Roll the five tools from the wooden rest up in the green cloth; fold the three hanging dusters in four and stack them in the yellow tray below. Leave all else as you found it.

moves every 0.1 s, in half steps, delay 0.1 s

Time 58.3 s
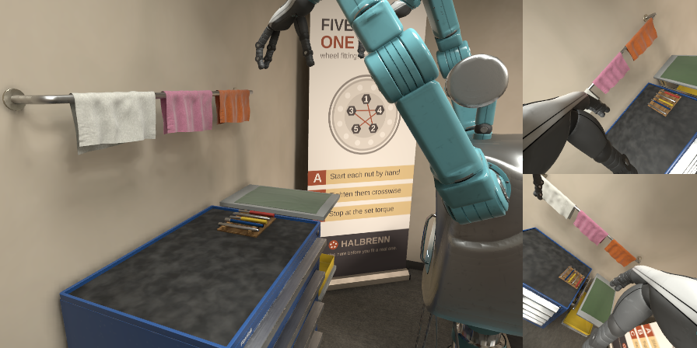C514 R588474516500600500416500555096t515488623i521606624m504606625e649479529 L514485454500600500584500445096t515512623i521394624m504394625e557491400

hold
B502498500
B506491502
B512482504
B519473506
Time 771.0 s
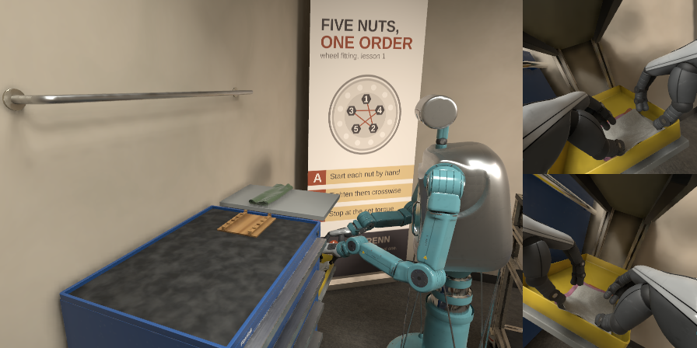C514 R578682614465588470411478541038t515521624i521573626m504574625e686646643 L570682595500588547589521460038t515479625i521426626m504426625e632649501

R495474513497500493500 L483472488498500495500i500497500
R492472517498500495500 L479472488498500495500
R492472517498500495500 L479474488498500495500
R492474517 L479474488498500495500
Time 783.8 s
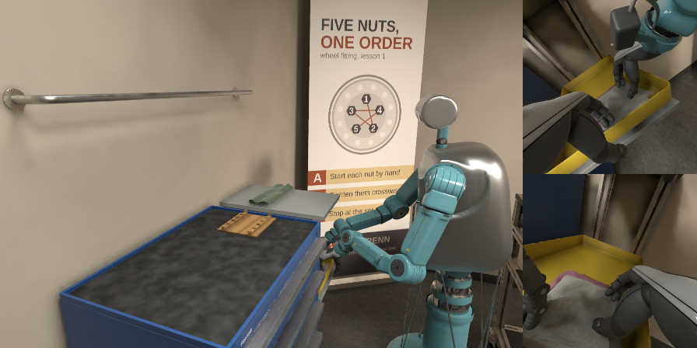C514 R558701622476590464409493541044t515517624i521576626m504577625e661639641 L573697594510598515591497459044t515483624i521424626m504424625e619646509

L497508497
L498508496
L498508496
L498510496
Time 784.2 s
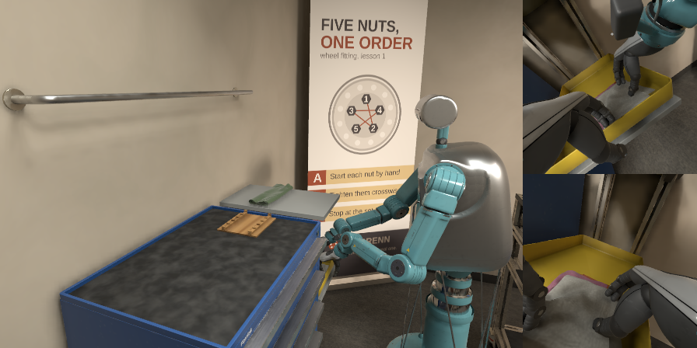C514 R558701622476590464409493541044t515517624i521576626m504577625e661639641 L573699593510598515591497459044t515483624i521424626m504424625e619646508

L497508497
L497508497
Rt499499501 L497506497
L499504498
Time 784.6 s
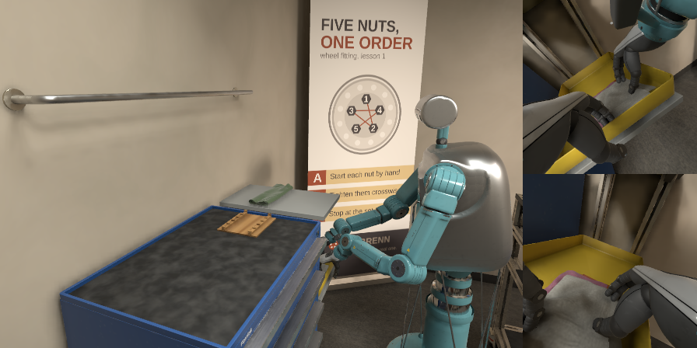C514 R558701622476590464409493541044t515517624i521576626m504577625e661639641 L572700592510598515591497459044t515483624i521424626m504424625e619646508

hold
R500504500
hold
hold
Rm500500501
Rt499500499
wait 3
L500502500
Rm500500499
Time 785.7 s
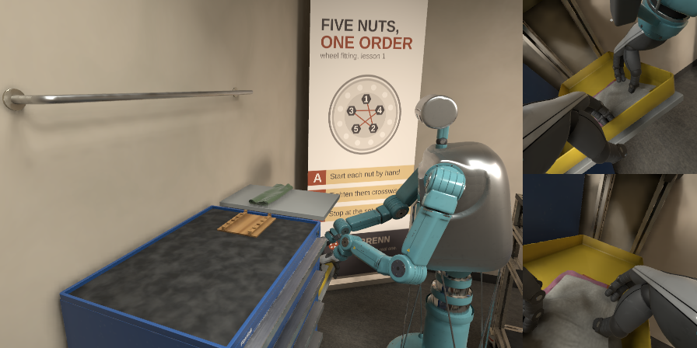C514 R558701622476590464409493541044t515517624i521576626m504576626e661639641 L572700592510598515591497459044t515483624i521424626m504424625e620646508

L500504500
L500504500
hold
Rm500501500
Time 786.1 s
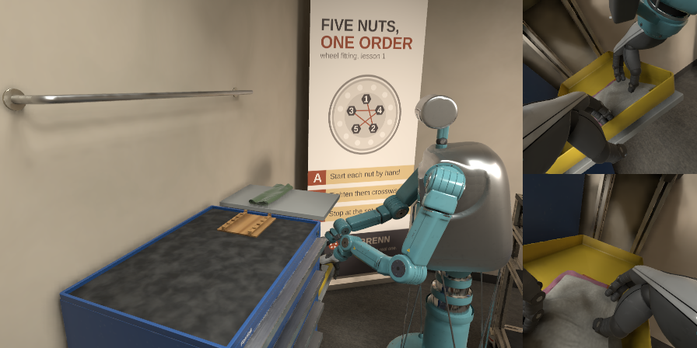C514 R558701622476590464409493541044t515517624i521576626m504576625e661639641 L572701592510598515591497459044t515483624i521424626m504424625e620646508

hold
hold
Rm500500501
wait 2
R500500500 L498498501
R500496500 L498494501
R500490500 L498488501
R500484500 L500482500
R502478499 L500476500
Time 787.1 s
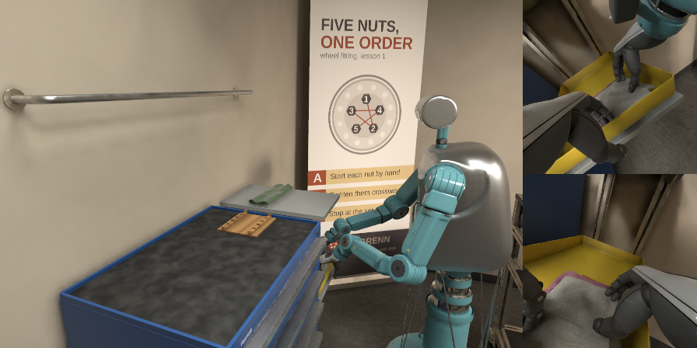C514 R558700622476590464409493541044t515517624i521576626m504577626e661639642 L572699592510598515591497459044t515483624i521424626m504424625e619646508

R500474500 L498474501
R500474500t501500501 L496472500
R502472499 L497472499
R506472499t501500500 L494472496502500499500
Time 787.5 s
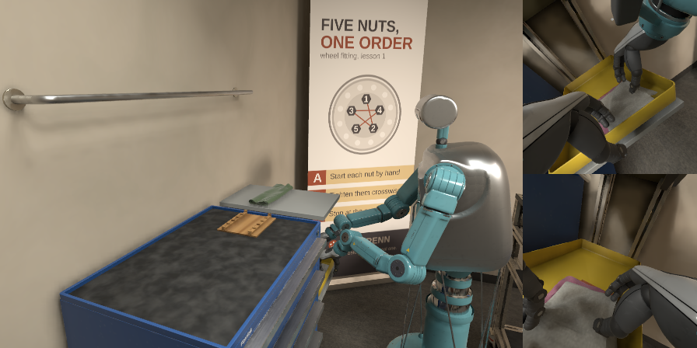C514 R559695622476590464409493541045t515517625i521576626m504577626e663640643 L571693592510598515591497459044t515483624i521424626m504424625e618646507

R513470499501498502500 L491472495506500499500
R520468500 L485470491510500502500
R523466498e525504522 L481468487510500502500
R528466498501500502500e527504521 L478468486512500503500
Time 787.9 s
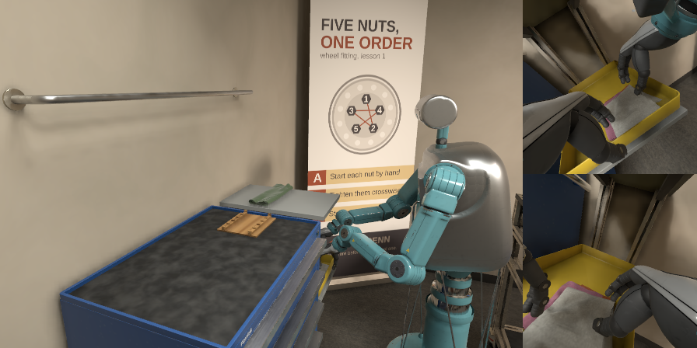C514 R562688622476590465409491541044t515517624i521576626m504577626e667641647 L569687591509598519591500459044t515483624i521424626m504424625e617645504

R530466498 L476468487512502503500
R530466498 L477468484512502503500
R528466498501500502500 L477468484512500503500
R526470499 L480472485512500503500
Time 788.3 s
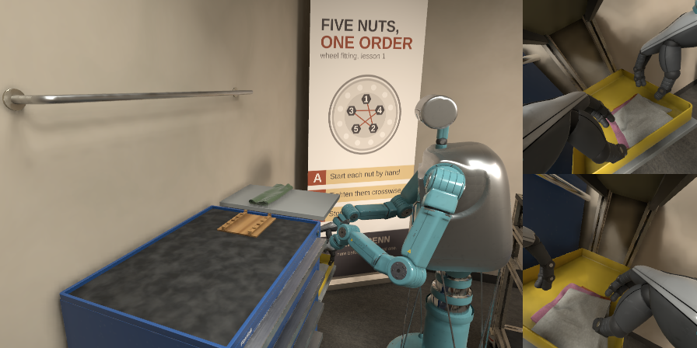C514 R568680621475590465409490541044t515517624i521576626m504577626e673641650 L564680588507596528591505459044t515483624i521424626m504424625e615644498

R524474500 L482476489512500501500
R517482499 L486482493507500501500
R510490498 L491488495505500502500
hold
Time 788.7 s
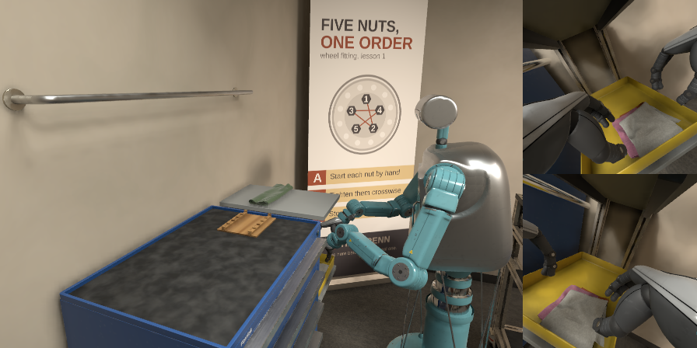C514 R572676621474590466409489541044t515517624i521576626m504577626e677642651 L561675586506594535591510459044t515483624i521424626m504424625e614642495

R502498499
hold
hold
R504498498t500497500i500503500m500502500 L504500498t500503500i500498500m500497500
R508498499t500492500i500508500m500508500 L507498497t500508500i500492500m500491500
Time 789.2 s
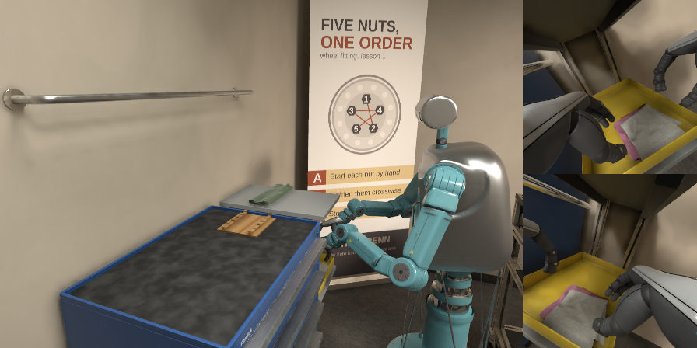C514 R573675621474590465409490541044t515517624i521576626m504577626e677642651 L561675586505593535591510459044t515483624i521424626m504424625e615643495

R516496497503500501500t500487500i500513500m500513500 L512496492498500501500t500513500i500487500m500487500
R522492495i500510500 L517494490
R532492492504500500500 L525492487498500501500e509498481
R539490493 L530488484499500503500
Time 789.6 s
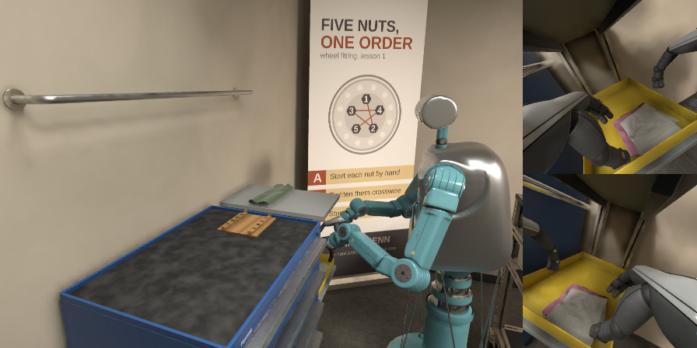C514 R577674620474591467409489541068t515505624i521588626m504589626e681643651 L564674584505594535591510459068t515494624i521411626m504412625e616643492

R544488491504500498500 L536488482499500503500
R548486489505502498500 L539486480497500503500
R551486490506502499500 L541486479
R552486489506500499500e536500508 L542486477496500502500
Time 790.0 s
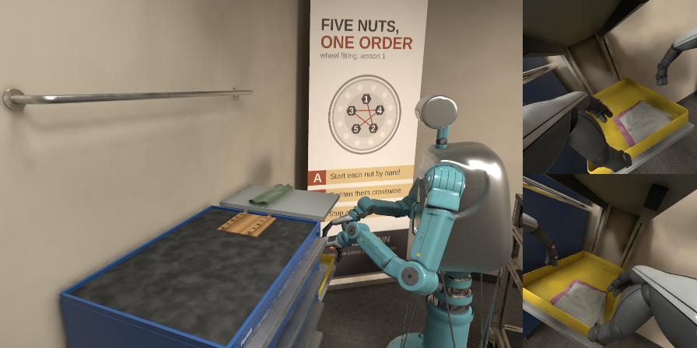C514 R586671618474592470410488541070t515504624i521589626m504590626e689644652 L571671580503594533590512459070t515496624i521411626m504411625e621643487

R551486488506500499500e535498509 L540486477
R550486488505500498500 L539486480497500503500
R546488490504500498500 L537488481
R542490492504500498500 L534490483498500501500
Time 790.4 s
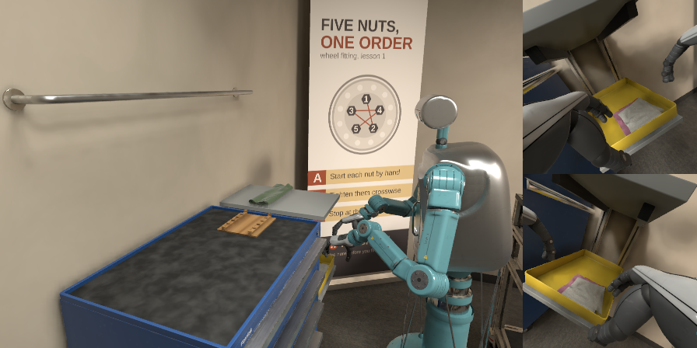C514 R597668616474593474410486541070t515504624i521589626m504590626e696643653 L580668575500595532590513459070t515496624i521411626m504411625e627642482

R533492491504500498500 L527492486498500501500
R526492495 L521492488
R518496496502500499500 L516494491498500501500
R512496497 L509498496
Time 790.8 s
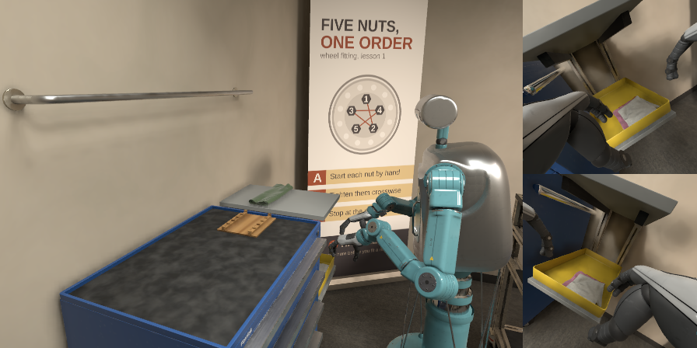C514 R604666615475594476410486540070t515504624i521589626m504590626e700643652 L585666572500595531590514459070t515496624i521411626m504411625e630642479

L504500498
R502500499
hold
hold
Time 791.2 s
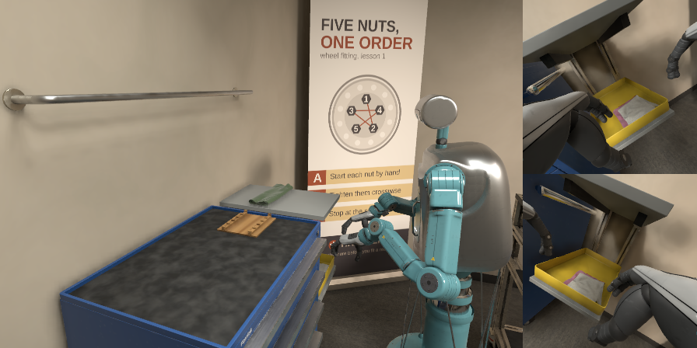C514 R605666615475594477410486540070t515504624i521589626m504590626e701643652 L586666572500595530590514459070t515496624i521411626m504411625e630642479

hold
hold
hold
hold
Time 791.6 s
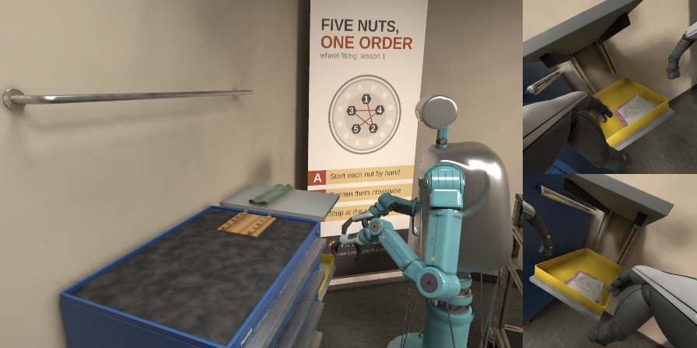C514 R605666615475594477410486540070t515504624i521589626m504590626e701643652 L586666572500595530590513459070t515496624i521411626m504411625e630642479

hold
hold
hold
hold
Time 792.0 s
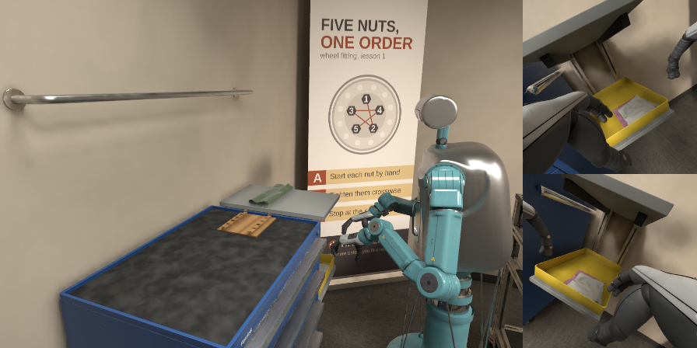C514 R605666615475594477410486540070t515504624i521589626m504590626e701643652 L586666572500595530590513459070t515496624i521411626m504411625e630642479

done
